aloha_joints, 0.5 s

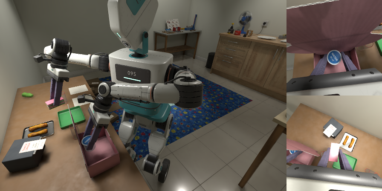R joints 109 63 -76 127 -87 106 79, 408 -282 221, 36 -11 -93, -30 -95 0, 35. L joints 107 16 -101 109 -102 65 -116, 460 -55 106, 39 -26 -88, -56 -83 0, 57. Torso joints 277. Base. Camera 757 350 622, -77 -36 -53, -43 90 1
[1.859, 0.285, -1.754, 1.905, -1.780, 1.140, -2.025, 0.45, 1.895, 1.104, -1.325, 2.212, -1.515, 1.849, 1.384, 0.27, 0.277, 0.000, 0.000, 0.000]

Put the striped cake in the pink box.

[1.758, 0.264, -1.840, 1.909, -1.935, 1.077, -1.953, 0.56, 1.895, 1.104, -1.325, 2.212, -1.514, 1.849, 1.385, 0.26, 0.278, 0.000, 0.000, 0.000]
